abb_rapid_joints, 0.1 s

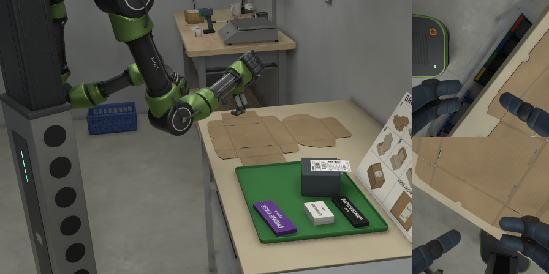R joints -6 12 97 57 -93 104, 548 -42 973, 10 31 -94, 4 -95 -31, 44, tips 0 -31 129, 12 30 130, -12 30 130. L joints -36 -13 125 -28 -71 -144, 411 52 947, 15 0 -99, 99 0 15, 43, tips 0 31 129, 12 -29 130, -12 -29 130. Torso joints 701. Base. Camera -559 -1420 1589, 54 75 -38, 80 -60 -5
T_ROB_R: MoveAbsJ [-5.6,12.0,97.3,57.3,-92.7,103.9], vmax, fine, tool0;
T_ROB_R: g_MoveTo 43.6;
T_ROB_R: Set_thumb [0.0,-31.1,129.0];
T_ROB_R: Set_index [11.5,29.6,130.5];
T_ROB_R: Set_middle [-11.5,29.6,130.5];
T_ROB_L: MoveAbsJ [-36.0,-13.4,124.5,-27.6,-70.9,-144.5], vmax, fine, tool0;
T_ROB_L: g_MoveTo 43.0;
T_ROB_L: Set_thumb [0.0,30.7,129.5];
T_ROB_L: Set_index [11.5,-29.4,130.4];
T_ROB_L: Set_middle [-11.5,-29.4,130.4];
Set_torso [701.4];
Set_base [0.0,0.0,0.0];

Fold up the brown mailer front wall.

T_ROB_R: MoveAbsJ [-5.4,12.1,97.2,57.4,-92.8,103.8], vmax, fine, tool0;
T_ROB_R: g_MoveTo 43.9;
T_ROB_R: Set_thumb [0.0,-31.1,128.9];
T_ROB_R: Set_index [11.5,29.7,130.4];
T_ROB_R: Set_middle [-11.5,29.7,130.4];
T_ROB_L: MoveAbsJ [-36.1,-13.3,124.4,-27.7,-71.0,-144.4], vmax, fine, tool0;
T_ROB_L: g_MoveTo 43.5;
T_ROB_L: Set_thumb [0.0,30.1,129.4];
T_ROB_L: Set_index [11.5,-29.7,131.1];
T_ROB_L: Set_middle [-11.5,-29.7,131.1];
Set_base [19.0,42.8,-3.7];
